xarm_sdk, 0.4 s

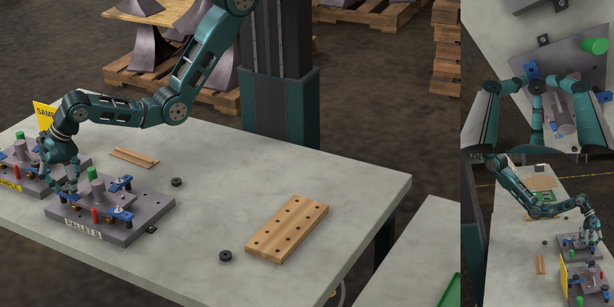R 551 -262 86, 0 0 -100, -66 75 0, 35, tips 0 -26 152, 23 13 152, -22 13 153. Base. Camera 1514 1020 1080, -68 -51 -52, -56 82 -8
arm.set_servo_cartesian([550.6, -262.4, 86.2, -179.9, -0.1, -139.0])
arm.set_gripper_position(203)
arm.move_thumb(0.0, -25.8, 152.4)
arm.move_index(22.7, 13.1, 152.5)
arm.move_middle(-22.4, 12.9, 152.7)
base.move(0.0, 0.0, 0.0)

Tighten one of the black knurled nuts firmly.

arm.set_servo_cartesian([550.5, -262.8, 85.5, -180.0, -0.2, -140.0])
arm.set_gripper_position(85)
arm.move_thumb(0.0, -21.3, 152.3)
arm.move_index(17.8, 10.2, 152.7)
arm.move_middle(-17.4, 9.9, 152.7)
